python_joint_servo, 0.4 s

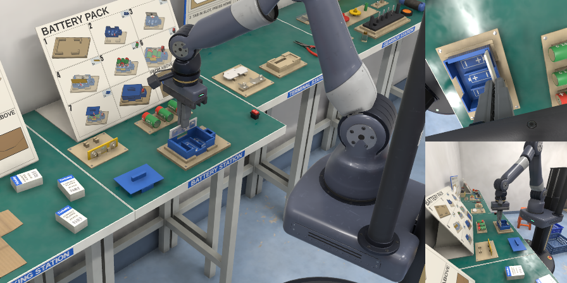R joints -9 36 90 0 53 -67, 498 71 73, 0 0 -100, 97 -24 0, 2. Torso joints 455. Camera -287 1306 1081, 40 -70 -59, -85 -53 6
arm.servo_j([-0.158, 0.632, 1.579, 0.004, 0.926, -1.176])
arm.gripper.move(0.002)
torso.move(0.455)

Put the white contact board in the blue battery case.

arm.servo_j([-0.157, 0.643, 1.584, 0.005, 0.911, -1.178])
arm.gripper.move(0.000)
